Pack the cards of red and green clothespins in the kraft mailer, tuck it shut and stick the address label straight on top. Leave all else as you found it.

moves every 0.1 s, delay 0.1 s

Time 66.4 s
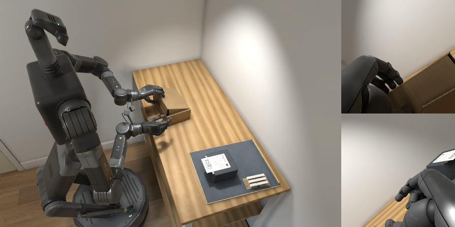C546 R488726465569514571572475435020t515522625i515571625m507543574r490540566l479540559e428736372 L478733508558577524429563470038t515478624i521425626m504425625r488427622l473427609e388708555

L495509498497500507500t500506501i499495500m500494500r500491499
L496512498r500498500
L497513499t500502500
L499513499r500502500
L499512500i500502499m499501500
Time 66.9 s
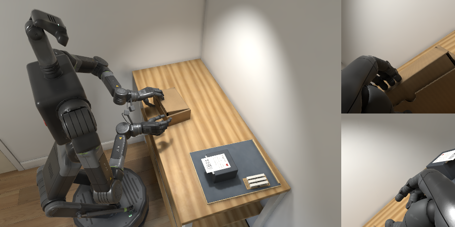C546 R488726465569514571572475435020t515522625i515571625m507543574r490540566l479540559e428736372 L475738507552583522424556468053t515485624i521418626m504417625r488419622l473419609e388708555

L499511500m499502500
L500510500i500503499m500503500
L500510500i500503500
L500508500m500503500
L499505500i501502501m500504500e501499500
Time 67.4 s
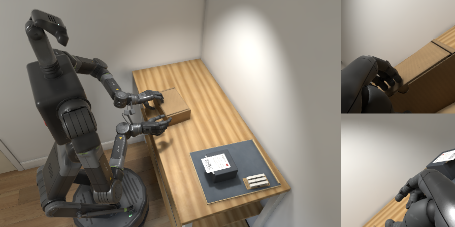C546 R488726465569514571572475435020t515522625i515571625m507543574r490540566l479540559e428736372 L475743507552583522424556468052t515486624i521420625m504418625r488420621l473419609e386711553

L500503500
Lm500504500
Lm500504500
Li500501500
hold
Lm500504500
Lm500505500
R501500501 L500501500
Li499500500m501505499
R501500501
hold
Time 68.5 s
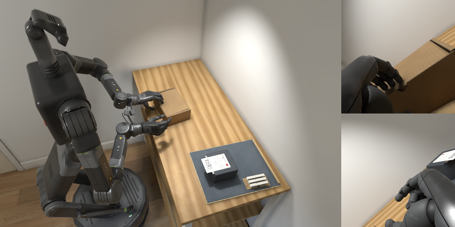C546 R488726465569514571572475435020t515522625i515571625m507543574r490540566l479540559e428736372 L475744507552582522424557468050t515486624i521421626m504419626r488420621l473419609e386710554

hold
L495488497m500505499
L490475496
L487464501m500501500
L485465509m500497501e493484515
L481471523e481478522
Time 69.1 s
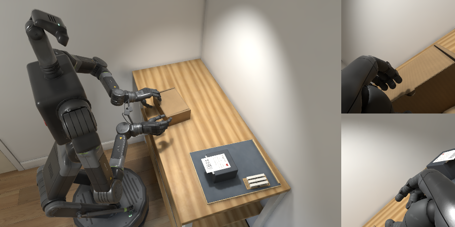C546 R488726466569514571572475435020t515522625i515571625m507543574r490540566l479540559e428736372 L471736506552583522424556468048t515486624i520421626m504424625r488420621l473419609e386709555

L477479534e467473527
L475485542e455471528
L476488543e452469525
L481493534
L488495523
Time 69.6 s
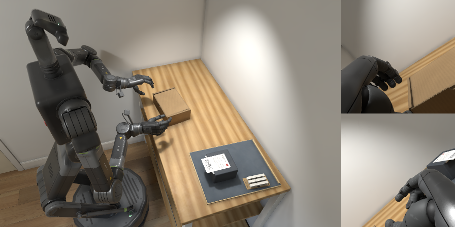C546 R488726466569514571572475435020t515522625i515571625m507543574r490540566l479540559e428736372 L460725523552583522424556468049t515486624i520421626m504421626r488420621l473419609e369695568

L495497511
hold
hold
hold
hold
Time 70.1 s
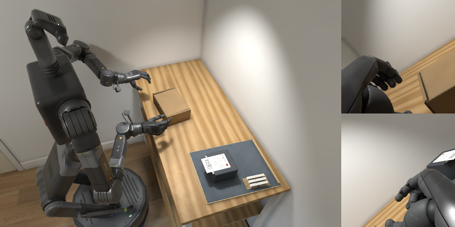C546 R488726466569514571572475435020t515522625i515571625m507543574r490540566l479540559e428736372 L457724529552583522424556468049t515486624i520421626m504421626r488420621l473419609e362691571

Rt500499500i500502501m500500501
Rt500492501i501510502m499501510
Rt500480501i503520502m498514535
Rt500472499i507527499m497543547
Rt500475497i504521497m499557536
Ri505513497m502542514
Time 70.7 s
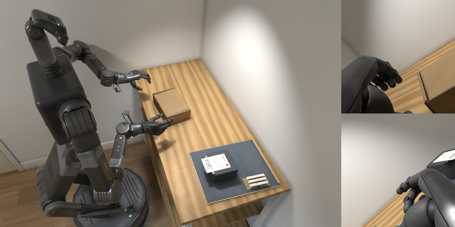C546 R488726466569514571572475435058t515503626i518593627m504558611r490540566l479540559e428736372 L457724529552583522424556468049t515486624i520421626m504421626r488420621l473419609e362691571

Rm503523501
Rm502510500
Ri501500500
Rm500502500 Lt503499500i501497500m500499500
Lt527485499i501485499m500489502r499497501l499499500
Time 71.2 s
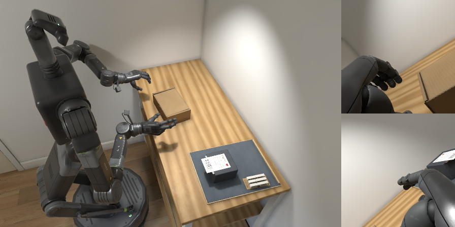C546 R488726466569514571572475435096t515488623i523606624m507606625r490540566l479540559e428736372 L457724529552583522424556468049t515486624i520421626m504421626r488420621l473419609e362691571

Lt549462488i503463492m500470501r499485500l497492498
Lt549442470i505449479m500448492r497462496l494483495
Lt521434457i505456475m500446480r496451485l490468483
Lt493446462i503475481r497461481l491468478
Lt485469477i501490490m500485489r498479486l494480484
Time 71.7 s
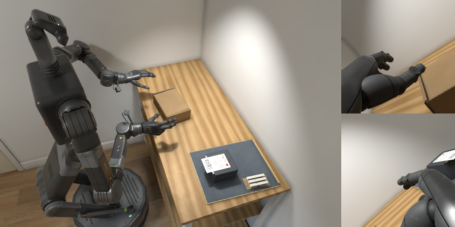C546 R488726466569514571572475435096t515488623i524606624m507606625r490540566l479540559e428736372 L457724529552583522424556468045t574428596i526367607m504367619r485381617l466399603e362691571

Lt491491494i499499500m500492493r499490491l498495495
Lt498506506i494519517m500514509r500501500l500502502
Lt495520513i490552530m499561518r502541518l502518513
Lt484533512i492579523m501596490r505586503l509558512
Lt471541502i497570508m503580455r506587466l515575484
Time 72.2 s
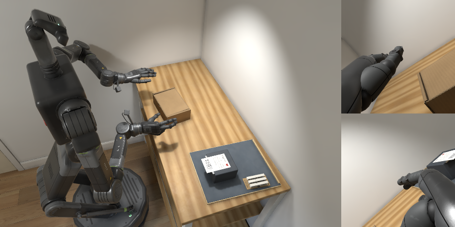C546 R488726466569514571572475435096t515488623i524606624m507606625r490540566l479540559e428736372 L457724529552583522424556468013t558407583i520380618m504376622r484372611l461385593e362691571

Lt470538493m501539453r505550449l512555461
Lt480522493i501513497r502514464l510520465
Lt491511497i500505499m500501493
Lt497503499r500501495l501500494
Lt498502499i500502500m500500499l500500495
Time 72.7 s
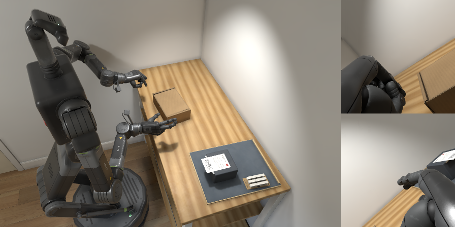C546 R488726466569514571572475435096t515488623i524606624m507606625r490540566l479540559e428736372 L457724529552583522424556468000t524453582i517449625m506457575r490460568l477461564e362691571

Lt499502499i500502500
Lt499501499
Lt499501499
hold
Lt499500500
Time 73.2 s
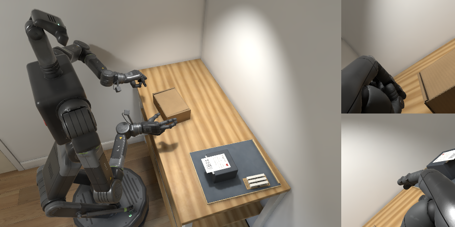C546 R488726466569514571572475435096t515488623i524606624m507606625r490540566l479540559e428736372 L457724529552583522424556468000t522456580i517453624m506457574r490460566l477461559e362691571

hold
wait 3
R509501486488503500500t500509501i500494501m500497500
R517503471476507501500t500514501i500488501m500491500
R521504462469509502500t500516501i500486501m500488500e510489479
R521504463470509502500t500514500i500488500m500488500e512489481
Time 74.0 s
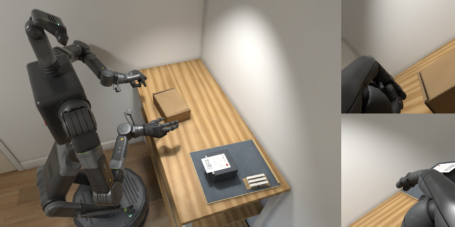C546 R492728458573529562568462438083t515499624i524596626m506600625r490540566l479540559e429735368 L457724529552583522424556468000t521456580i517454624m506457574r490460566l477461559e362691571

R522504464470509501500t500514500i500489500m500488500e513489484
R522505465469509501500t500514500i500489500m500488500e512490486
R521505465469509501500t500513500i500489500m500488500e512490487
R521505465469509501500t500510500i500488500m500488500e513490488
R521506465469509501500t500509500i500488500m500488500e513490489
